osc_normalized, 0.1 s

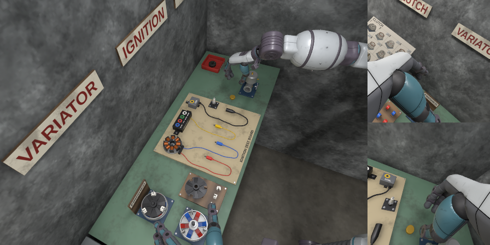R 504 -699 144, 1 0 -100, 85 -53 1, 41, tips 22 27 153, 34 89 154, 9 89 154. L 597 5 315, 47 -75 -47, -86 -52 -3, 119, tips 21 13 152, 30 -130 154, 6 -130 154. Base. Camera 537 133 921, 17 -56 -81, -98 -20 -7

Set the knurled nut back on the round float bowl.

[0.000, 0.003, -0.120, 0.000, 0.000, 0.000, 0.31, 0.000, 0.000, 0.000, 0.000, 0.000, 0.000, 0.000, 0.000, 0.000, 0.000, 0.000, 0.000, 0.000, 0.000, 0.000, -1.00, 0.000, 0.000, 0.000, 0.000, 0.000, 0.000, 0.000, 0.000, 0.000, 0.000, 0.000, 0.000]
